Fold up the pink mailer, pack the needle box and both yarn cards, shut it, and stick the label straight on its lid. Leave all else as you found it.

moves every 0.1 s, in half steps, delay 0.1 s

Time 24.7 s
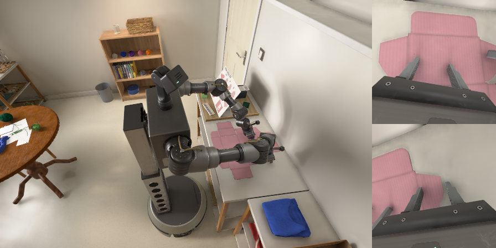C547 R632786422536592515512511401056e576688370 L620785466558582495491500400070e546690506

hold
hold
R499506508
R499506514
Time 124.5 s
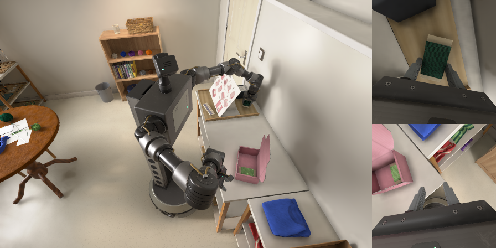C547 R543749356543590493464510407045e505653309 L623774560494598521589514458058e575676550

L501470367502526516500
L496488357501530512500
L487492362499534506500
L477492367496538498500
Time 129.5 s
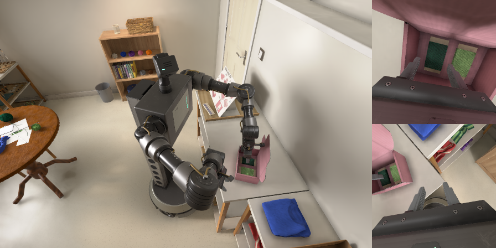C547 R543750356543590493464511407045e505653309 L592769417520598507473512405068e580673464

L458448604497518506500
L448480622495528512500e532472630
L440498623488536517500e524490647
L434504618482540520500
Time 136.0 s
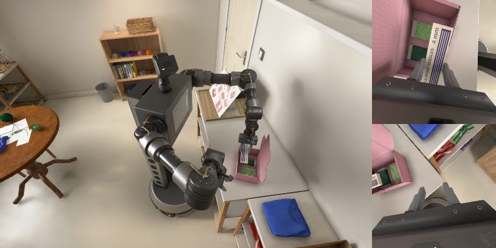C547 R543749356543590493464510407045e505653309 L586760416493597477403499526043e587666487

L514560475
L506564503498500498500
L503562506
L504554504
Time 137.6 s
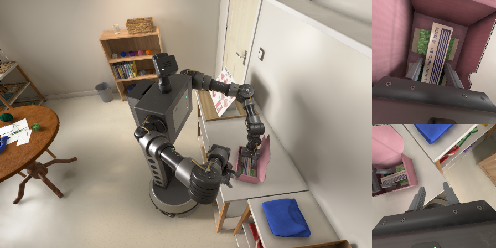C547 R553745360541591495471508405045e509650313 L590781407493597475404500527054e583682476

R569466535484418525500e535464550 L493392511504500500490
R569468533484416525500e544470563 L495378530510500499500
R571468531484416525500e551468579 L501382548516500498500
R574476523484416525500e555472594 L513402578520500496500
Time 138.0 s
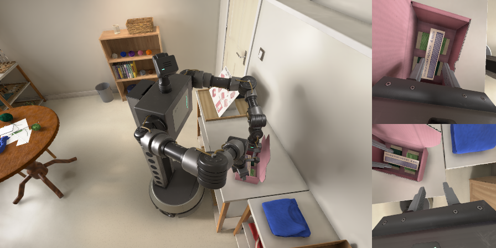C547 R568739367524597503528496404045e516642323 L589762410494597478404500527044e585668480

R577482512483416527500 L523416599522500498500
R580490500481416526500 L527428611522500498500
R581496490484420525500e561526633 L534434610522500498500
R580500484486432519500e556552630 L552446583522500496500
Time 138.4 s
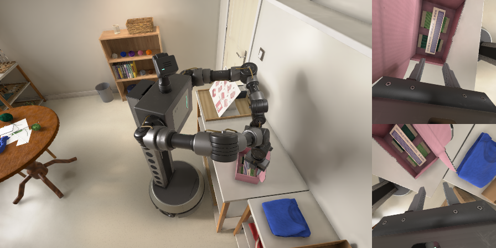C547 R583735370504600500578497438045e529639346 L593744428497600492404499527044e586652490

R572506481489446515500e547570635 L575460552522498498500
R552502487493464509500e530560603 L593476511520498498500
R527500495 L604492482516500498500e478496391
L583500472512500497500
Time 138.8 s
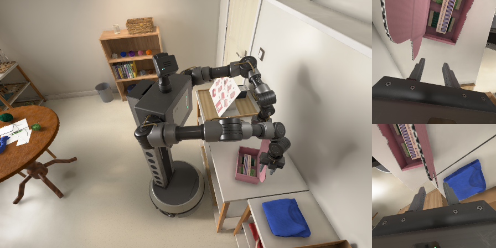C547 R598735368493599492596504473045e538651372 L607735440498600506403497526044e584644488

R499502494498500498500 L542498480
L511500493
hold
hold
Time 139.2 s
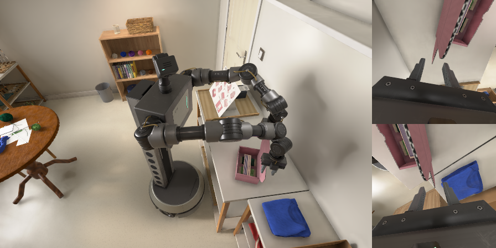C547 R599735366494599491597504475045e539652373 L618735436499599512403496525044e581646473

hold
L500500498
R498500496
R499500494 L498498496
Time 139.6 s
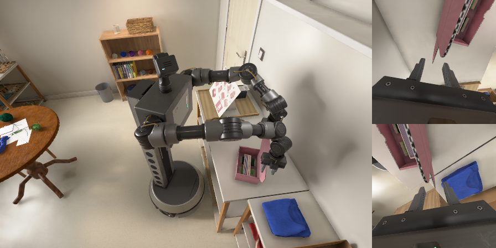C547 R599735367494599491597503475045e539651373 L618735436499599512403496525044e581646473

R500500496
L500500500
hold
hold
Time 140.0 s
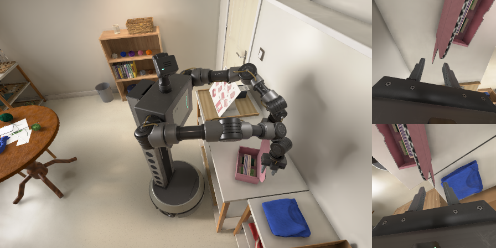C547 R599735366494599491597503475045e539652373 L618735436500599512403497526044e581646473

R496528502500502500500 L496528502
R494554501500506500500 L494554501
R496556502 L496556502
R500538500500502500460 L500538500498502500460
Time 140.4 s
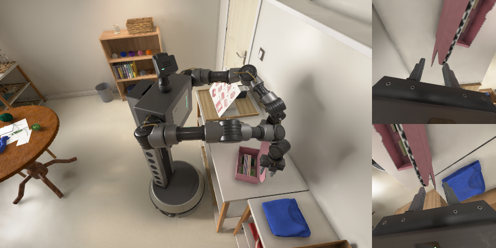C547 R598739366494599491596503474045e539655372 L618739436499599512403497525044e582649473

R498518500500500500460 L498518500498500500460
R498504502500500500461 L498504500500500500460
L498498500500500500461
hold
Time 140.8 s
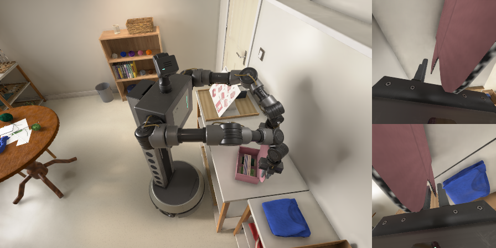C547 R598746366494599491596504472010e539658372 L617746436499599511403496526025e582652473

hold
hold
hold
R498500500500504500500 L498500500500496500500
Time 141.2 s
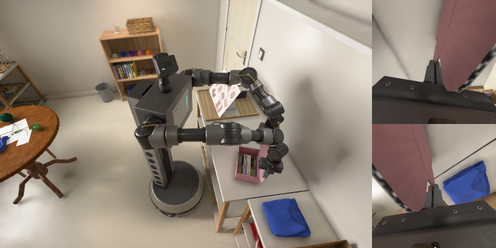C547 R598746366493599491596504472002e539658372 L617746436499599511403496526002e582652474

R492500503498522498500 L490498501500478498500
R481500506498544496500e496500476 L482498502500456496500
R475500514499564494500 L472500501499436494500
R470502519499578494500 L466500501499424494500
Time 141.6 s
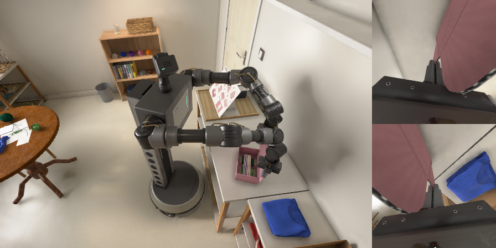C547 R595746367494599491588501452002e539658370 L615746437499599511400499505002e583652475

R471502525501586492500 L462502496497414494500e507502529
R473504528501590492500e491494453 L463502490495410493500e505502527
R477504532503592490500e490492459 L463502484493406493500e504500520
R483504532505592490500e491492465 L466504479492406495500e504504518
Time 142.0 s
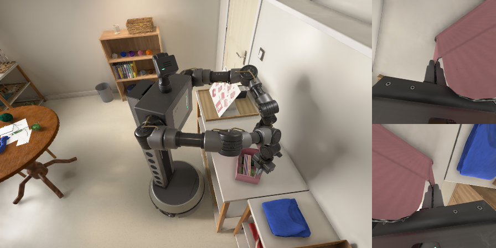C547 R590746372495600494544497410002e538658361 L607746435499600508415504447002e584653481

R487504533505590490500e493502471 L472504477490410495500e505510515
R493504531507584491500e494504475 L478504478490418495500e504510517
R497504528507572493500e494504481 L484504480490428497500e503502510
R498506522505560490500e494504479 L486504483490440495500
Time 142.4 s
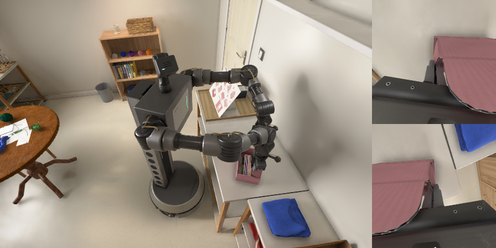C547 R588747379499600499484499401002e536657355 L602747431501600502462502408002e585655484

R487514515498536476500 L480512494488466479500
R473524509492514461500 L471522505486488462500
R465532507487502450500 L465532511485498452500
R463538506485502446500e484540456 L465538511483498446500
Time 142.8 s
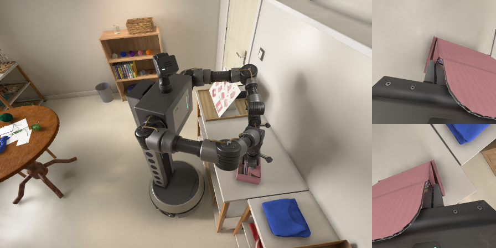C547 R584750382520598495464503407002e533658346 L598750430520598494482498402002e586656488

R469540507485502446500 L469540511483500448500
R476540504487500452500 L477538510487502452500
R480534500483494464500 L483534510494506461500
R486524495482490474500 L489524509499510470500
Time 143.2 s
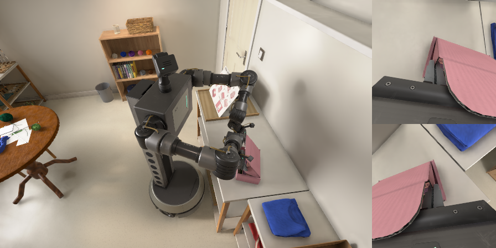C547 R578758384553583486466507406002e531667341 L592757431553583484480495402002e586663484

R492514495487492487500 L493514507502508482500
hold
L500502502500502500500
hold
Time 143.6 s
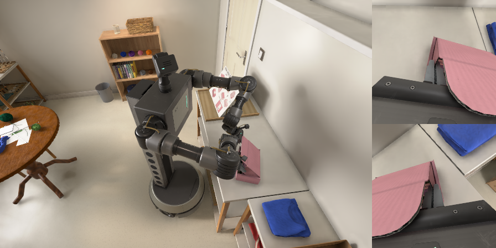C547 R577760384561577484471503404002e532671344 L591760432561578483475498403002e584668476

hold
hold
R500500496498498502522
R498498496496496502500
R494494497
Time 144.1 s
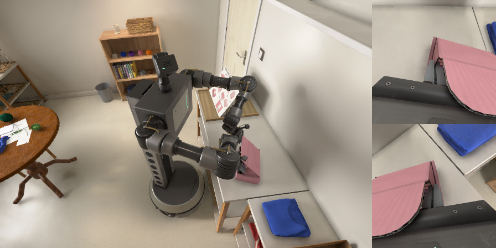C547 R577760384561578484472502404002e532671343 L591760432560578483475498403002e584668476

R488488503
R473472509e508468519
R461460506e509442527
R462470476e496450496
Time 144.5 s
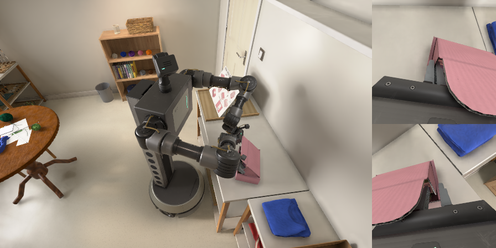C547 R574757384561578483473501404024e533667345 L591760432560578482475498403002e584668477

R470486439e477474448
R475494409502504500500
R481484406508512501500
R501456448522536500500
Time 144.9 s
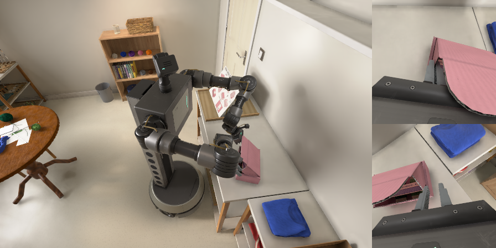C547 R567753374561578483472501404024e529661336 L591760433560578482475498403002e584668477

R522424500538558500540
R539408538544572500540e510414541
R540410546544574500540e511402557
R540412546544574498540e507414555
